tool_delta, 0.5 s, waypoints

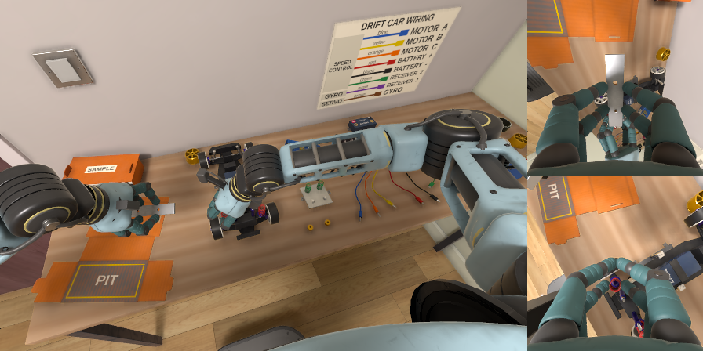R -107 521 288, -48 87 11, 23 0 97, 0, tips 19 -4 131, 19 9 131, -19 15 131, -19 -15 131. L -246 452 250, 15 89 43, -5 -43 90, 18, tips 19 17 131, 19 -17 131, -19 -16 131, -19 17 131. Base. Head -17 53. Camera 655, 0 80 60, 100 0 0

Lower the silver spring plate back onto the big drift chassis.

R492500514499500500500t500502499i500497499m500496499r500504499 L499500500500500500484t500495499i500507498m500509497r500493498 B500501500 E502499
